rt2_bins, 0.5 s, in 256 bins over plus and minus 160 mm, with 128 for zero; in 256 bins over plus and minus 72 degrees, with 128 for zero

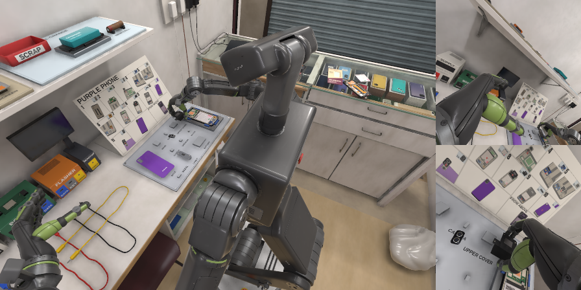R 528 -236 48, 1 -1 -100, 100 0 1, 60, tips 15 9 124, 24 84 125, 6 84 125, -10 41 62, -22 39 57. L 386 376 309, 29 -94 -17, -95 -28 -11, 96, tips 15 12 123, 21 -106 124, 4 -106 125, -13 -107 122, -28 -104 102. Base. Camera -57 413 773, 33 -58 -75, -88 -48 -1

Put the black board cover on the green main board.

0 100 72 130 127 128 129 135 128 128 128 128 128 128 128 128 128 128 128 128 128 128 128 128 127 128 128 128 128 0 128 128 128 128 128 128 128 128 128 128 128 128 128 128 128 128 128 128
